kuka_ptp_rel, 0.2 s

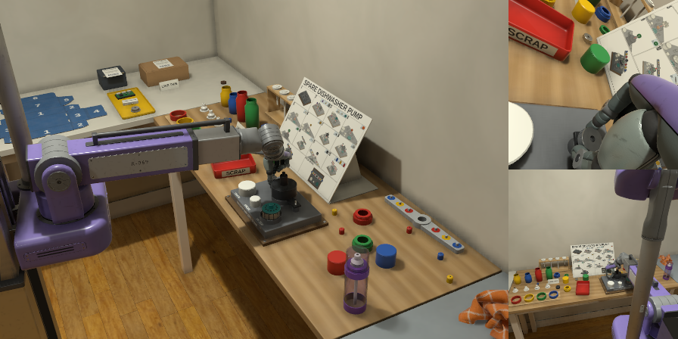R joints -3 85 103 34 -69 -68, 667 136 915, 0 0 -100, 45 89 0, 5, tips 19 30 122, 16 65 123, 6 35 83, -8 31 75, -17 31 67. Torso joints 662. Base. Camera 207 -1366 1856, 22 84 -50, 96 -28 -5

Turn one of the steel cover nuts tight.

PTP_REL {A1 -0.11, A2 0.00, A3 -2.1, A4 -0.46, A5 0.79, A6 1.27}
GRIP(0.0)
SET_thumb({thumb_x 0.2, thumb_y 1.8, thumb_z -0.7})
SET_index({index_x 0.5, index_y -1.5, index_z -0.9})
SET_middle({middle_x 1.0, middle_y -1.7, middle_z -3.5})
SET_ring({ring_x 0.1, ring_y -0.9, ring_z -3.0})
SET_little({little_x 0.3, little_y -0.6, little_z -2.7})
